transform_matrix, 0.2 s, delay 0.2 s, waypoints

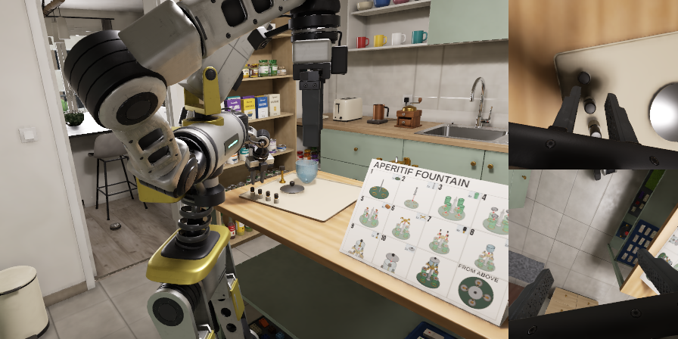R 330 -289 462, 0 0 -100, 0 100 0, 110. L 34 574 80, -20 26 -94, 80 60 0, 32. Base. Camera 362 -798 555, -23 93 -29, 97 23 -5
right matrix: -1.000 0.000 0.000 0.330 0.000 1.000 0.000 -0.289 0.000 0.000 -1.000 0.462; gripper: 0.110
left matrix: -0.568 0.798 -0.200 0.034 0.753 0.602 0.264 0.574 0.331 -0.001 -0.944 0.080; gripper: 0.032
base: 0.000 0.000 0.000

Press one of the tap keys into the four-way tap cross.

right matrix: -1.000 0.001 0.000 0.330 0.001 1.000 0.000 -0.290 0.000 0.000 -1.000 0.462
left matrix: -0.631 0.741 -0.230 0.011 0.696 0.672 0.252 0.579 0.341 -0.001 -0.940 0.073
